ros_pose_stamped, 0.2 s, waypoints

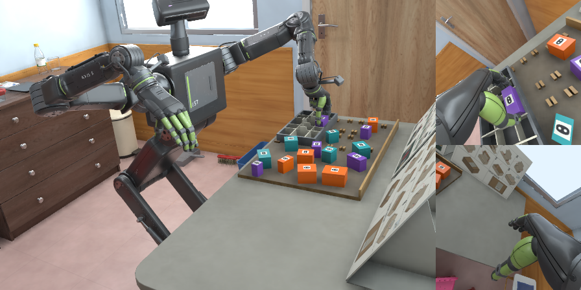R 377 -442 251, 0 0 -100, 100 0 0, 96, tips 15 -12 123, 21 106 124, 4 106 125, -13 107 122, -28 104 102. L 442 250 66, 2 0 -100, 11 -99 0, 60, tips 15 -9 125, 24 -84 126, 7 -84 125, -10 -42 56, -22 -41 51. Camera 1075 -1122 658, -58 70 -41, 79 60 -10
right_pose: {position: {x: 0.3773, y: -0.4420, z: 0.2508}, orientation: {x: -0.707, y: -0.708, z: 0.000, w: 0.001}}
right_gripper: {position: 0.0960}
right_thumb: {thumb_x: 0.0149, thumb_y: -0.0120, thumb_z: 0.1231}
right_index: {index_x: 0.0211, index_y: 0.1056, index_z: 0.1242}
right_middle: {middle_x: 0.0039, middle_y: 0.1063, middle_z: 0.1253}
right_ring: {ring_x: -0.0125, ring_y: 0.1067, ring_z: 0.1216}
right_little: {little_x: -0.0282, little_y: 0.1044, little_z: 0.1022}
left_pose: {position: {x: 0.4421, y: 0.2497, z: 0.0659}, orientation: {x: 0.998, y: 0.057, z: 0.008, w: 0.001}}
left_gripper: {position: 0.0602}
left_thumb: {thumb_x: 0.0153, thumb_y: -0.0092, thumb_z: 0.1246}
left_index: {index_x: 0.0237, index_y: -0.0844, index_z: 0.1257}
left_middle: {middle_x: 0.0066, middle_y: -0.0844, middle_z: 0.1250}
left_ring: {ring_x: -0.0101, ring_y: -0.0422, ring_z: 0.0561}
left_little: {little_x: -0.0217, little_y: -0.0413, little_z: 0.0513}

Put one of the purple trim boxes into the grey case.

right_pose: {position: {x: 0.3773, y: -0.4420, z: 0.2508}, orientation: {x: -0.707, y: -0.708, z: -0.001, w: 0.001}}
left_pose: {position: {x: 0.4421, y: 0.2498, z: 0.0587}, orientation: {x: 0.998, y: 0.057, z: 0.008, w: 0.002}}
left_gripper: {position: 0.0455}
left_thumb: {thumb_x: 0.0159, thumb_y: -0.0178, thumb_z: 0.1238}
left_index: {index_x: 0.0229, index_y: -0.0808, index_z: 0.1256}
left_middle: {middle_x: 0.0065, middle_y: -0.0804, middle_z: 0.1244}
left_ring: {ring_x: -0.0106, ring_y: -0.0418, ring_z: 0.0565}
left_little: {little_x: -0.0214, little_y: -0.0413, little_z: 0.0513}
